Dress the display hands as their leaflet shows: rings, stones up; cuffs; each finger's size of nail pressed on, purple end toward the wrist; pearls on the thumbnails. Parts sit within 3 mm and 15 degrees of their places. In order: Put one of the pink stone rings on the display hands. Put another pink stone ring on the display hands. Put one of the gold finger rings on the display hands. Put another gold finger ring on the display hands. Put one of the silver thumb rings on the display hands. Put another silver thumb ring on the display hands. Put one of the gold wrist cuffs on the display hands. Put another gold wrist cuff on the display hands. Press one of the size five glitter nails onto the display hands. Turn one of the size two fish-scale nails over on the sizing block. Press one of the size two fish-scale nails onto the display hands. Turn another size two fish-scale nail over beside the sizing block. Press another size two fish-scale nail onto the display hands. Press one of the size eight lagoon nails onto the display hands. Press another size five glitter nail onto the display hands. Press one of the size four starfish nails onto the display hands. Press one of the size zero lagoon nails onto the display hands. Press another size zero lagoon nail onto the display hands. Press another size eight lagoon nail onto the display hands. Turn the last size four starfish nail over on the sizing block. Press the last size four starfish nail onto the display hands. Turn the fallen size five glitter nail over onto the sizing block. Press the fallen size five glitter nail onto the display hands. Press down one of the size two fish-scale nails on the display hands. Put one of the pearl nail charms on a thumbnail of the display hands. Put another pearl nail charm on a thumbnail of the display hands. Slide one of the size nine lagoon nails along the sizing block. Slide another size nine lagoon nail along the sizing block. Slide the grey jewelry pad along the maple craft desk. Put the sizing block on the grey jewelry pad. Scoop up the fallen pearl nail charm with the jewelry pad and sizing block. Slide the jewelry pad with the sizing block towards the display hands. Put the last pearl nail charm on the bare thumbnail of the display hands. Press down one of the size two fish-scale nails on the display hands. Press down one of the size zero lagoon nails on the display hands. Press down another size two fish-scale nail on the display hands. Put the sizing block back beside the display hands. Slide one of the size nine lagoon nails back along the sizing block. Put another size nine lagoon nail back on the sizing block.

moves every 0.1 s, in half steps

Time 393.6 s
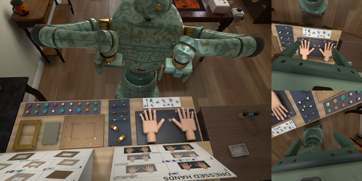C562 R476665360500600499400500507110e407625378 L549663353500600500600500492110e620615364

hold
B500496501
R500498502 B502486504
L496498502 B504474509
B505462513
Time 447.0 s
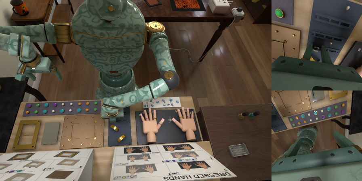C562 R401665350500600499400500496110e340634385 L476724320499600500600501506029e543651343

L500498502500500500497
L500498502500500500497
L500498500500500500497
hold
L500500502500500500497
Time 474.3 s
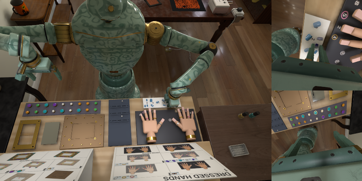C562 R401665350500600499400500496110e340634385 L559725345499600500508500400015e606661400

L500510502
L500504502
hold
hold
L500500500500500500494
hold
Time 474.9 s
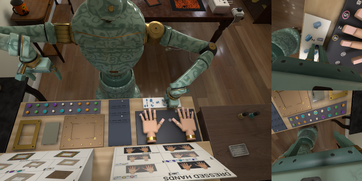C562 R401665350500600499400500496110e340634385 L559726345499600499508500400011e606661400

hold
hold
L500488500
L500472500500504500500
L504454500500524500500
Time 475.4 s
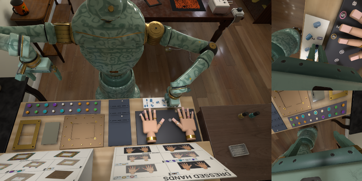C562 R401665350500600499400500496110e340634385 L559722345499600500505500400011e606660400

L510442498500544500500
L522444491500564500500
L532456487500578500500
L542476483500582500500
L547492479500584500500
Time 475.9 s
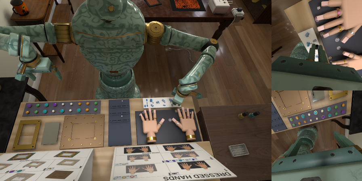C562 R401665350500600499400500496110e340634385 L567711342499600499442499419011e607657403

L551500479500584500500
L551500479500584498500
L551500479498584498500
L549502479498580500500e500496500
L542502483500568500500
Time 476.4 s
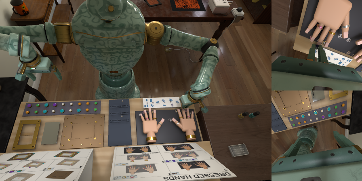C562 R401665350500600499400500496110e340634385 L581711335499600500402499483011e607658404

L534500487500556500500
L522500491498538498500
L514500496498524498500
L508500498
L502498500500502500500
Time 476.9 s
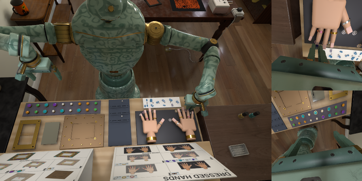C562 R401665350500600499400500496110e340634385 L585712333499600499400499509011e607658403

hold
hold
hold
L500508500
L500516500
L498518500
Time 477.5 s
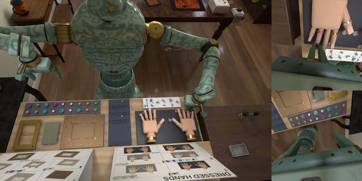C562 R401665350500600499400500496110e340634385 L585714333499600499400499508011e607658403

L498514500
hold
L500500502500500500504
hold
hold
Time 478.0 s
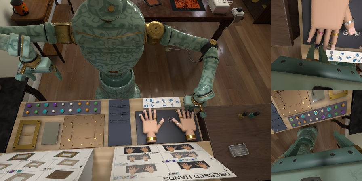C562 R401665350500600499400500496110e340634385 L585715333499600499400499509015e607659403

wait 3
L500494500
L500490500
L500490500
L500492500
L500494502
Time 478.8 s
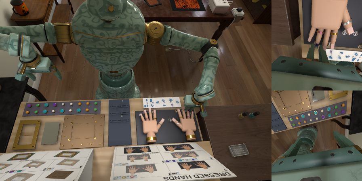C562 R401665350500600499400500496110e340634385 L585713333499600499400499509015e607658403

hold
hold
L500500500500500500485
hold
hold
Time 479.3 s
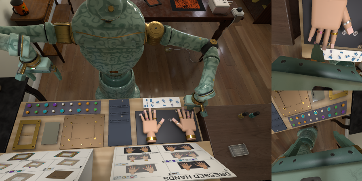C562 R401665350500600499400500496110e340634385 L585713333499600499400499509000e607658403

hold
hold
L500502500
L500504500
L500506502
L500506502
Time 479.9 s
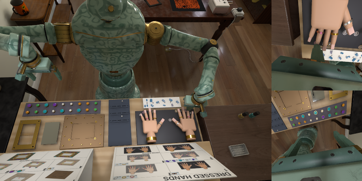C562 R401665350500600499400500496110e340634385 L585714333499600499400499509000e607659403

hold
hold
hold
hold
hold
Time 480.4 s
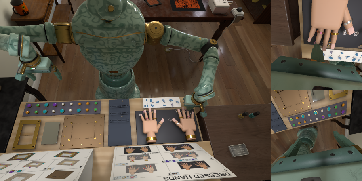C562 R401665350500600499400500496110e340634385 L585714333499600499400499509000e607659403

hold
hold
L500494502
L498486504500496500518
L488480516500480500500
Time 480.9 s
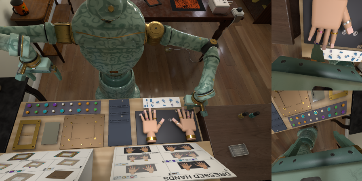C562 R401665350500600499400500496110e340634385 L585712334499600499400500505000e607658403

L479482533500464500500
L471490549500448500500
L466500557500436500500
L467514553500438502500
L475528543500448502500
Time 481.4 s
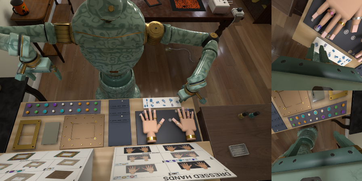C562 R401665350500600499400500496110e340634385 L577713347499600499410499456018e609656412

L485538528502464500500
L492538514502478500500
L496530506500488500500
L498518504500494500500
L498508502
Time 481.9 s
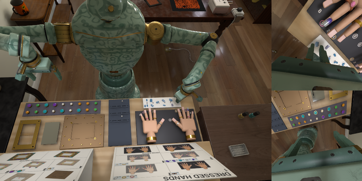C562 R401665350500600499400500496110e340634385 L575721350500600500419499442018e609656414

L500502500
hold
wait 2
L500506500
L500512500500502500500
L500516500
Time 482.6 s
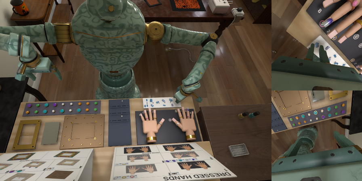C562 R401665350500600499400500496110e340634385 L575722350500600500418499442018e609657413

L500518500500504500500
L500516500
L498510500
L500504500
hold
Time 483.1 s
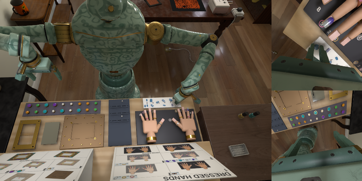C562 R401665350500600499400500496110e340634385 L575726349500600500417499444018e609658412

L500500502
L500500502498500500494
hold
hold
hold
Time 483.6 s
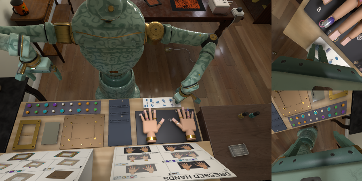C562 R401665350500600499400500496110e340634385 L575726349500600499417499444012e609657413

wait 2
L500498500
L500496502
L502494502
L504494502
L504494504
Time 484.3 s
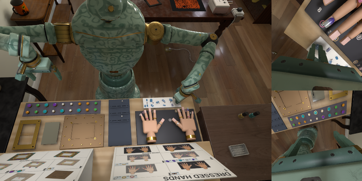C562 R401665350500600499400500496110e340634385 L575725350499600499417499444012e609657414

hold
L502496502
hold
hold
hold
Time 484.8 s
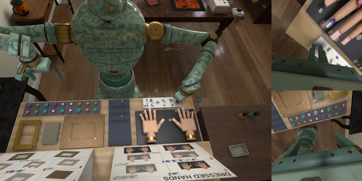C562 R401665350500600499400500496110e340634385 L576724350499600499417499444012e609657414

hold
hold
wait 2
L500498502500500500506
hold
hold
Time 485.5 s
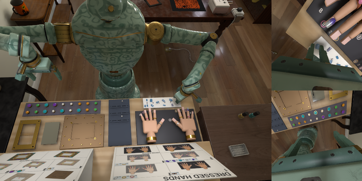C562 R401665350500600499400500496110e340634385 L576724350500600499417499444018e609657414

L500500500
hold
hold
hold
hold
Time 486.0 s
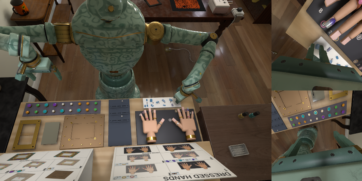C562 R401665350500600499400500496110e340634385 L576724350499600499417499444018e609657414

L498498500
L496498498
L496498498
L496498498
hold
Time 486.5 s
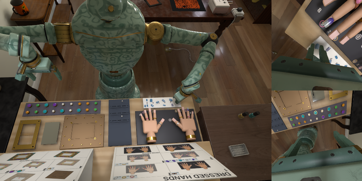C562 R401665350500600499400500496110e340634385 L575724350499600499417499444018e609657413

hold
L500500500
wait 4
L500502500
L500504500
L500506500
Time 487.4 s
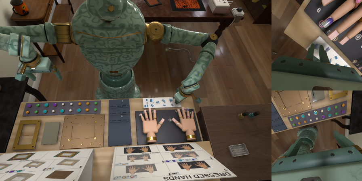C562 R401665350500600499400500496110e340634385 L575725349499600499417499444018e609657413

L500506500
hold
hold
L500498500500498500497
hold
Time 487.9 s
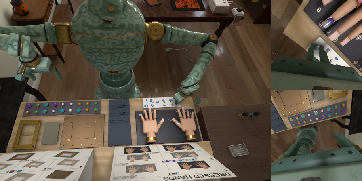C562 R401665350500600499400500496110e340634385 L575726349500600499418499443015e609657413

hold
L500500500500492500500
L500500500500482500500
L500500502500472500500
L500498502500464500500
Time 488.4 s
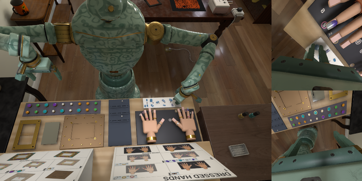C562 R401665350500600499400500496110e340634385 L575726349500600499426499433015e609657413

L500498500500462500500
L500500500500462500500
L500500502500462500500
L500498502500466500500
L500498500500474500500
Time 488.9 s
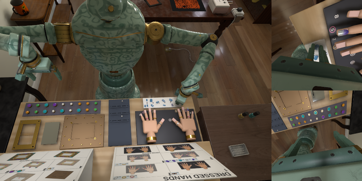C562 R401665350500600499400500496110e340634385 L575726349500600499454499411015e609657413

L500500500500482500500
L500500500500490500500
L500498502500496500503
hold
hold
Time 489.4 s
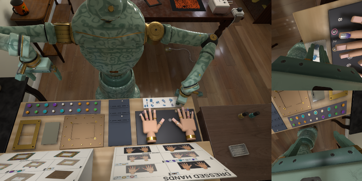C562 R401665350500600499400500496110e340634385 L575726349499600499462499407018e609657413

L500500500
hold
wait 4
L498488500
L500480500496500494500
L500482502489502474500
